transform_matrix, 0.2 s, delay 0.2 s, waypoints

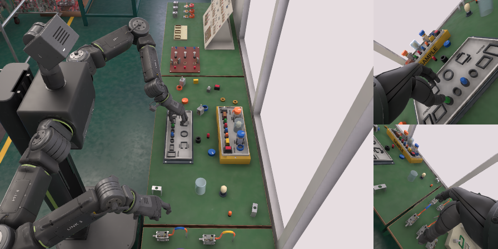R 391 -365 191, 0 0 -100, 97 26 0, 81, tips 13 -10 103, 20 89 104, 5 90 105, -8 33 56, -18 33 50. L 455 156 49, 0 0 -100, -98 18 0, 28, tips 13 -19 105, 20 -60 105, 5 -60 105, -8 -34 53, -18 -32 49. Base. Camera 498 -819 1090, 0 68 -74, 100 1 1
right matrix: -0.258 0.966 0.004 0.391 0.966 0.258 0.001 -0.365 0.000 0.004 -1.000 0.191; gripper: 0.081; thumb: 0.013 -0.010 0.103; index: 0.020 0.089 0.104; middle: 0.005 0.090 0.105; ring: -0.008 0.033 0.056; little: -0.018 0.033 0.050
left matrix: -0.179 -0.984 -0.002 0.455 -0.984 0.179 -0.004 0.156 0.004 0.001 -1.000 0.049; gripper: 0.028; thumb: 0.013 -0.019 0.105; index: 0.020 -0.060 0.105; middle: 0.005 -0.060 0.105; ring: -0.008 -0.034 0.053; little: -0.018 -0.032 0.049
base: 0.000 0.000 0.000

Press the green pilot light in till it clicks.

right matrix: -0.259 0.966 0.003 0.392 0.966 0.259 0.009 -0.365 0.008 0.005 -1.000 0.191; index: 0.019 0.089 0.104; middle: 0.006 0.090 0.105
left matrix: -0.178 -0.984 -0.001 0.452 -0.984 0.178 -0.004 0.157 0.004 0.001 -1.000 0.035; index: 0.020 -0.060 0.106; middle: 0.005 -0.060 0.106; ring: -0.008 -0.034 0.055; little: -0.017 -0.032 0.049
base: 0.001 0.000 0.000
